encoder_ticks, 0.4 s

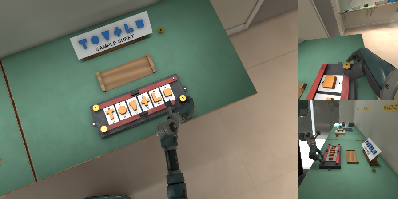R joints 10 41 -10 85 -6 -54 122, 603 -469 63, 71 6 -70, 8 -100 0, 10, tips 15 31 124, 17 67 126, 6 45 63, -10 42 56, -22 41 51. Torso joints 785. Base. Camera 213 -291 1485, 27 -2 -96, -7 -100 0
2158,2514,1930,3014,1981,1428,3440,10,15,31,124,17,67,126,6,45,63,-10,42,56,-22,41,51,785,0,0,2048

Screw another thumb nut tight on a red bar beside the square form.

2154,2516,1933,3022,1981,1419,3440,12,15,30,124,17,69,126,6,45,63,-11,42,56,-21,41,51,785,0,0,2047
